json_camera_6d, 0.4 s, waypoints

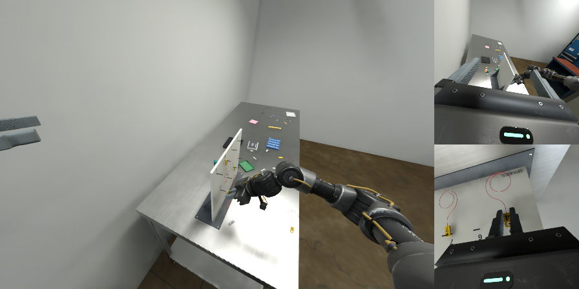R 57 232 667, -62 42 66, -42 52 -74, 14. L -340 -29 261, 68 -32 66, 74 30 -61, 110. Base. Camera 733, 0 -82 -58
{"right": {"position": [0.057, 0.232, 0.667], "rotation": [0.658, 0.739, 0.146, -0.425, 0.524, -0.738], "gripper": 0.014}, "left": {"position": [-0.340, -0.029, 0.261], "rotation": [0.003, -0.900, -0.436, 0.738, 0.296, -0.607], "gripper": 0.110}, "base": [0.000, 0.000, 0.000]}

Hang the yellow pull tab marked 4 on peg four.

{"right": {"position": [0.097, 0.187, 0.668], "rotation": [0.653, 0.742, 0.155, -0.421, 0.525, -0.740], "gripper": 0.000}, "left": {"position": [-0.339, -0.030, 0.261], "rotation": [0.003, -0.900, -0.436, 0.738, 0.296, -0.607], "gripper": 0.110}, "base": [0.000, 0.000, 0.000]}
